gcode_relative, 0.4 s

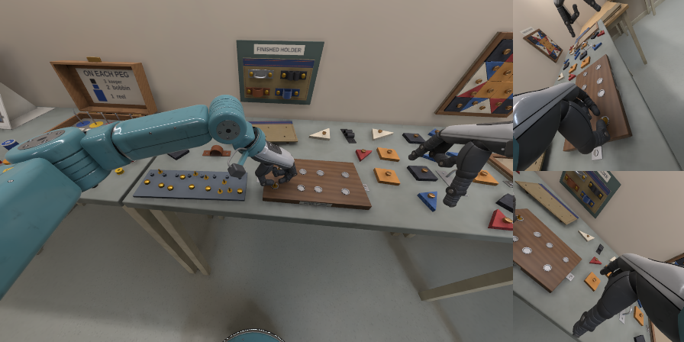R 468 -311 133, 0 0 -100, 100 0 0, 72, tips 15 -12 123, 16 105 124, 6 44 75. L 508 -16 25, 0 0 -100, -33 94 0, 3, tips 18 -33 106, 18 -60 107, 7 -43 71. Base. Head 5 46. Camera 208 8 379, 70 7 -72, 9 -100 0

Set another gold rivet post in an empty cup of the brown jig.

T1 G91 G1 X0.0 Y0.0 Z0.0 A0.0 B0.0 C0.0 S71.8
T2 G91 G1 X0.6 Y4.0 Z5.9 A0.0 B0.0 C0.0 S3.5
T2 M100 (middle) -0.8 0.4 3.0
